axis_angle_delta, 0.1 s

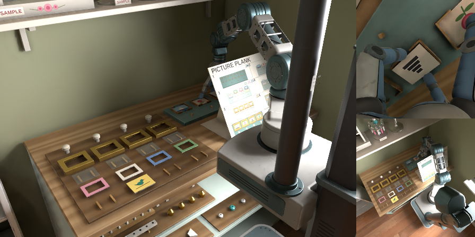R 625 -266 40, -1 0 -100, 100 0 -1, 51, tips 0 -35 157, 112 0 148, 0 35 157, -112 0 148. Base. Camera -375 694 645, 72 -51 -48, -59 -80 -4

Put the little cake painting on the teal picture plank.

position: 0.0 0.0 -0.3; rotation: -0.24 -0.96 -0.12 0.1; gripper: 3.6; thumb: 0.0 0.3 -0.1; index: 0.0 0.0 0.0; middle: 0.0 -0.6 -0.2; ring: 0.0 0.0 0.0
base: 0.0 0.0 0.0
